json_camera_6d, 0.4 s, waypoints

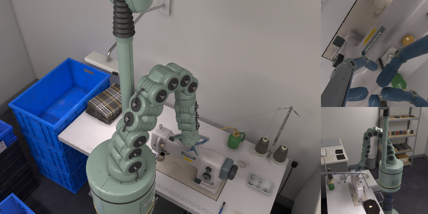R 166 214 1607, 16 50 85, 71 -66 25, 9, tips 0 0 192, 15 -5 133, 9 13 133, -9 13 133, -15 -5 133. Camera 2318, 3 -70 -71
{"arm": {"position": [0.166, 0.214, 1.607], "rotation": [-0.684, -0.566, 0.460, 0.711, -0.657, 0.249], "gripper": 0.009, "thumb": [0.000, 0.000, 0.192], "index": [0.015, -0.005, 0.133], "middle": [0.009, 0.013, 0.133], "ring": [-0.009, 0.013, 0.133], "little": [-0.015, -0.005, 0.133]}}

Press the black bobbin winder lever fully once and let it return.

{"arm": {"position": [0.153, 0.208, 1.617], "rotation": [-0.684, -0.567, 0.460, 0.712, -0.657, 0.248], "gripper": 0.009, "thumb": [0.000, 0.001, 0.192], "index": [0.014, -0.005, 0.134], "middle": [0.009, 0.013, 0.133], "ring": [-0.009, 0.013, 0.133], "little": [-0.014, -0.005, 0.134]}}
